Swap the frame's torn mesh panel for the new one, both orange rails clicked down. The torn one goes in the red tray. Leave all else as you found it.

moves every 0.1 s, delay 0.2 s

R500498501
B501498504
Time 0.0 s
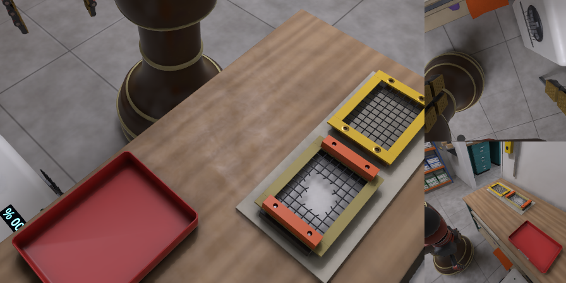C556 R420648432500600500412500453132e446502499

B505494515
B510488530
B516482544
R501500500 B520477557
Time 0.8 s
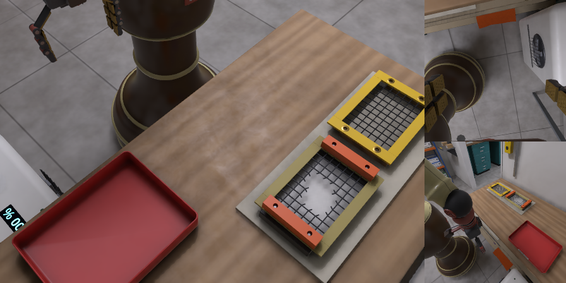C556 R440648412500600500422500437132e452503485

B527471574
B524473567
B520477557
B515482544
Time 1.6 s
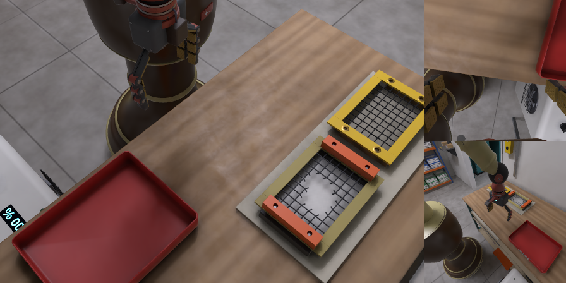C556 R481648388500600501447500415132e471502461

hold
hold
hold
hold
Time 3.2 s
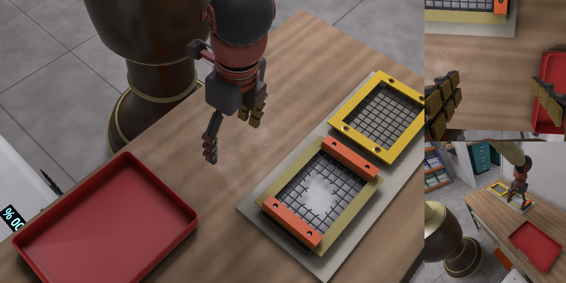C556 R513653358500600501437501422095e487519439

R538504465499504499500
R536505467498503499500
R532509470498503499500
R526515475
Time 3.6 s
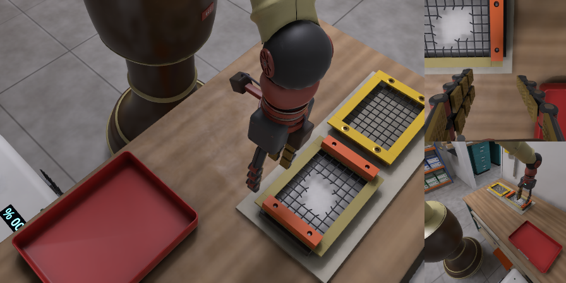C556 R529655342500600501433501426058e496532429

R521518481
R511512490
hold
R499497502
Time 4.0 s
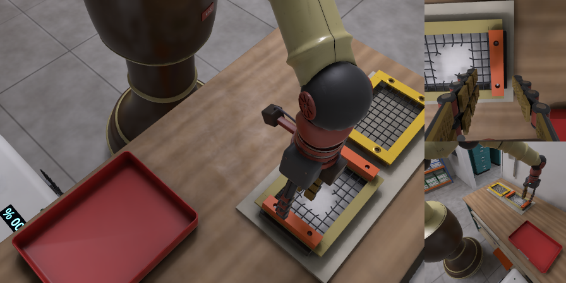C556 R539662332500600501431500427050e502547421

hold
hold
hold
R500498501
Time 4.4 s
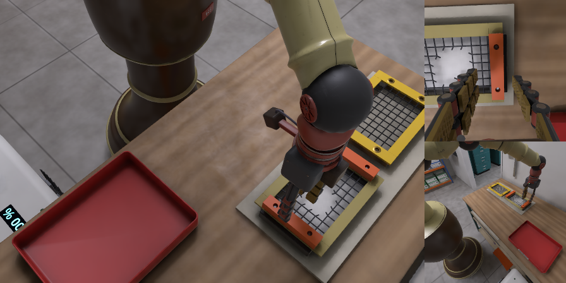C556 R540662332500600500431500427050e503548421

R499496502
R499496502
hold
hold
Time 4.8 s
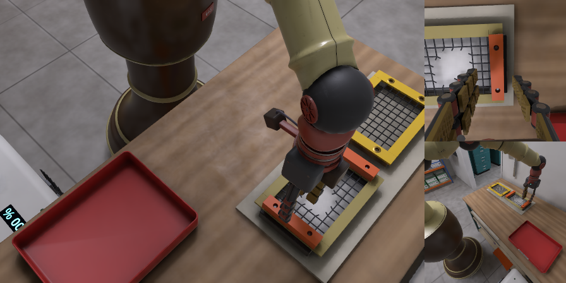C556 R540662332500600500431500427050e503548421

R500510500500500500485
R500521499
R500528499
R501524498
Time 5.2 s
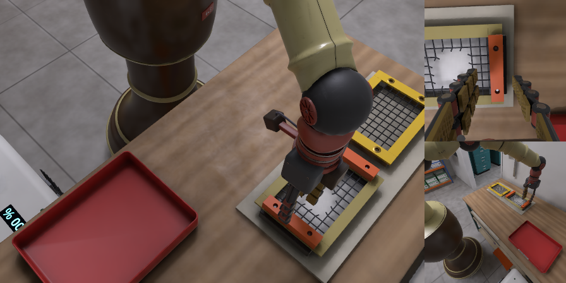C556 R540665332500600500431500427050e503549421

R500520500
R500515501
R499507501
hold
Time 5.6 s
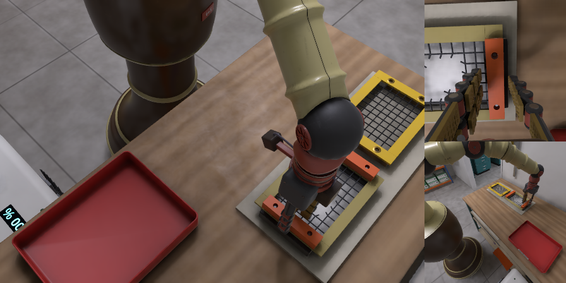C556 R540675331500600500431500427035e504557418

hold
R500498502500500500465
hold
R500498501
hold
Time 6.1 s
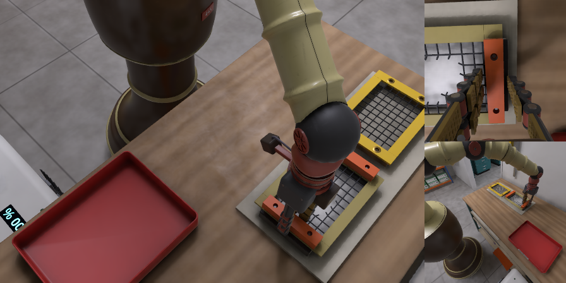C556 R540677331500600500431500427035e504558417

hold
hold
hold
hold
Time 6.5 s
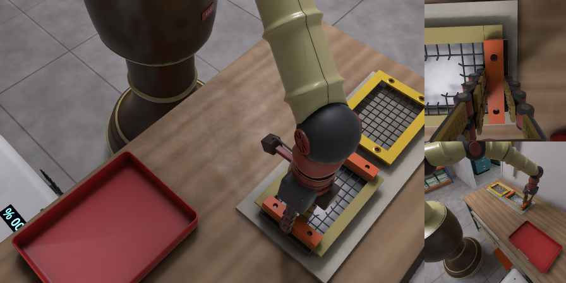C556 R540677331500600500431500427024e504559417

hold
hold
hold
hold
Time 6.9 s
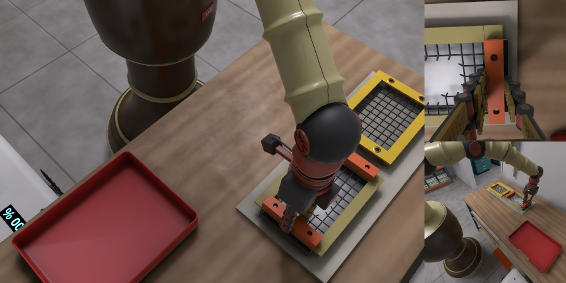C556 R540677331500600500431500427023e504559417

R499497503
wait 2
R499496502
hold
R499496502
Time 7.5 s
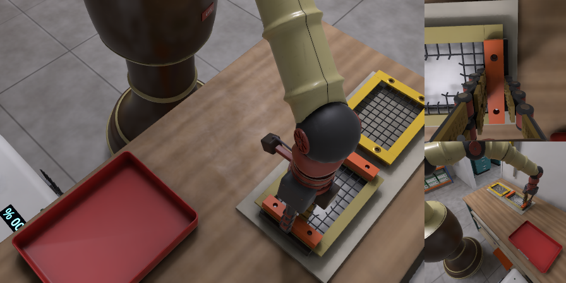C556 R540677331500600500431500427023e504558418

R499495503
R499490503
R499484503
R497481501
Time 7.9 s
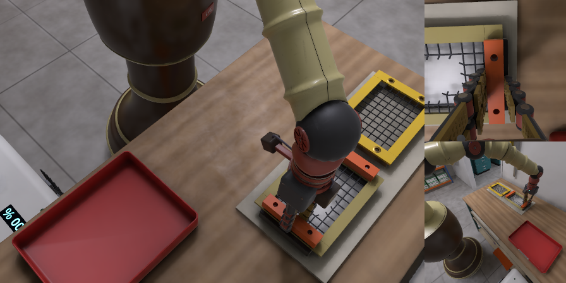C556 R540676331500600500431500427023e504557418

R491481494
R484485484
R475497475
R470508470
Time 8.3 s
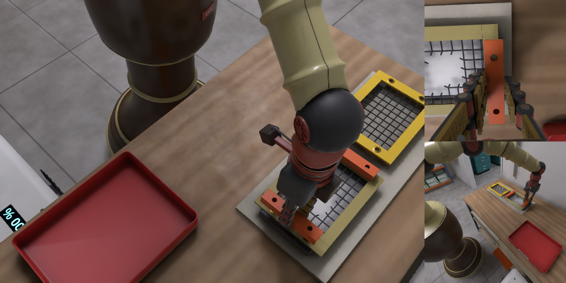C556 R538669329500600500431500427023e503554418

R471518472
R477522478
R486526487
R493525494
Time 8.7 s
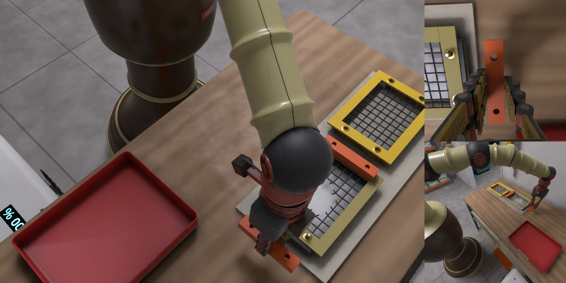C556 R527674317500600501431501427023e497565412

R498522500
R499516501499500500512
R499507502
R499501502
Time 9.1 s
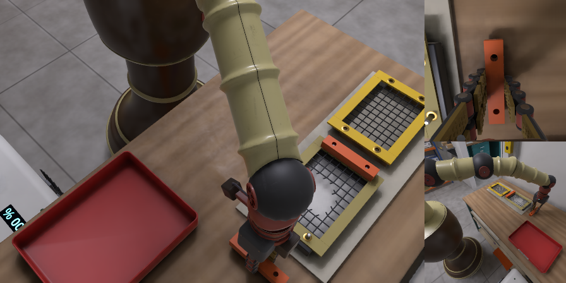C556 R524685314500600501431500427023e496577409

hold
hold
hold
hold
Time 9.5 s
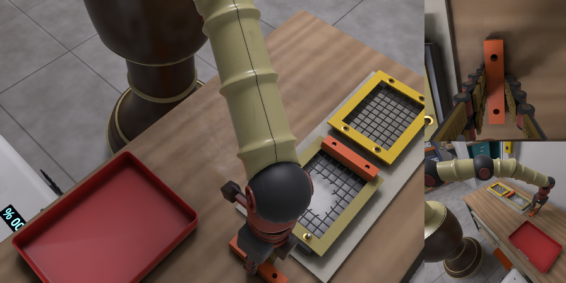C556 R524686314500600500431500427028e496578408

hold
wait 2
R499485502500500500505
R500472503
R503457505
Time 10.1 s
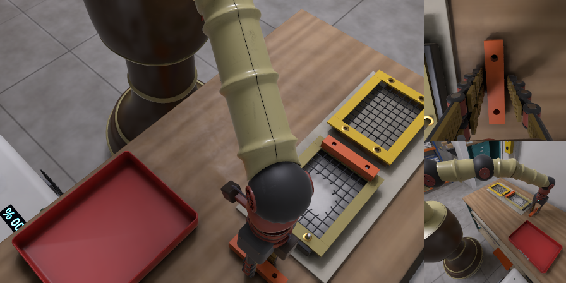C556 R524686314500600500431500427035e496578408

R507455511500500500515
R514461518
R522473527
R530486534
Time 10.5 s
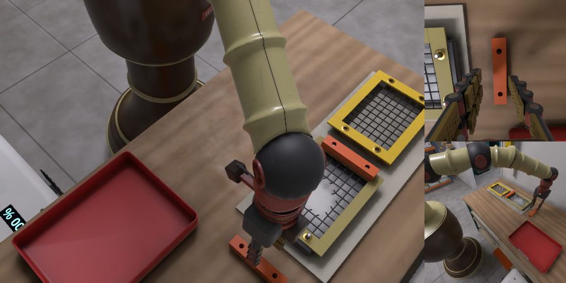C556 R526670316500600500431500427042e496567411

R535492538
R537496540
R536496540
R535496540
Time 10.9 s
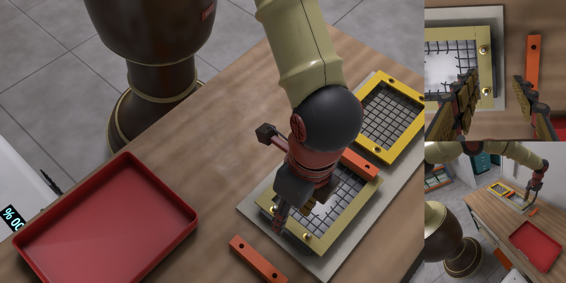C556 R538666330500600500431500427050e502554418

R536496540
R536496541
R536496541
R535497540
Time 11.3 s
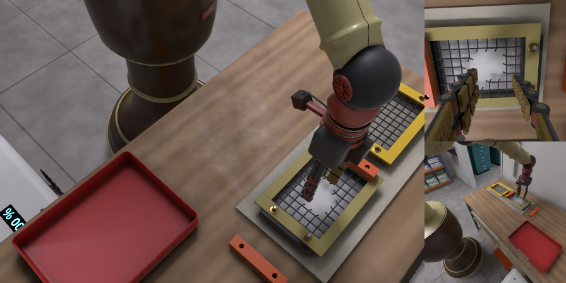C556 R553665345500600500431500427050e509545426

R535497537
R531500534
R526502529
R515502519
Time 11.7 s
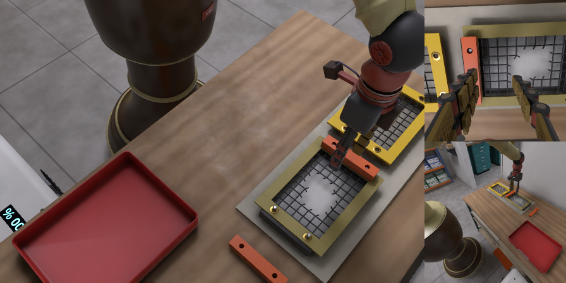C556 R566665359500600500431500427050e516540435

hold
hold
hold
hold
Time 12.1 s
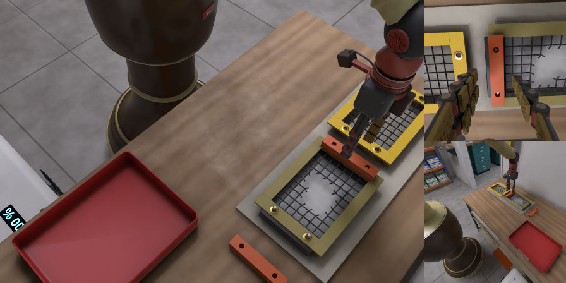C556 R573666367500600500431500427050e520539438

hold
R501511500499500500485
R501523499
R500529500
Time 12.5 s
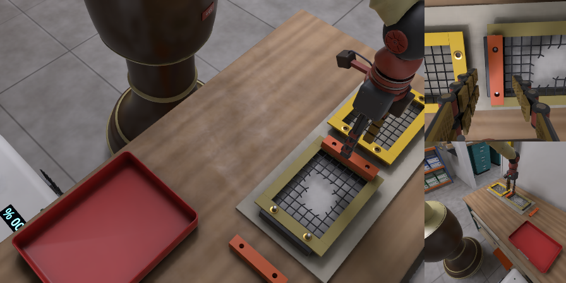C556 R573666367500600500431500427050e520539438

R500522499
R499511501
R499502502
hold
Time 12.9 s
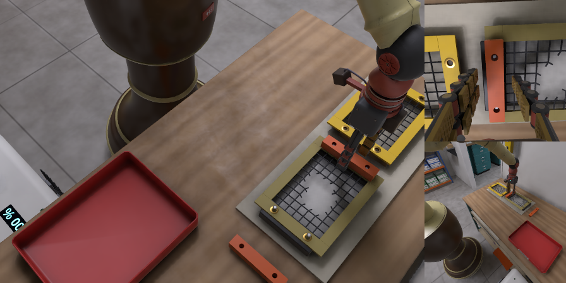C556 R574677366500600500431500427046e522546436

R500498502500500500465
hold
hold
hold
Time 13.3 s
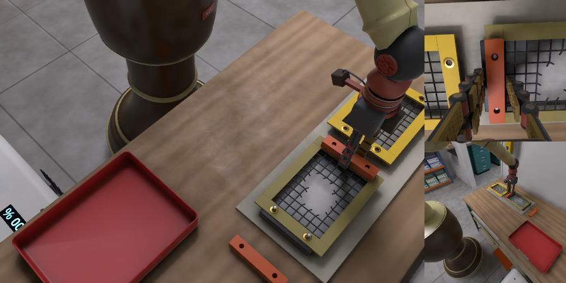C556 R574677366500600500431500427028e522546436

hold
hold
hold
hold
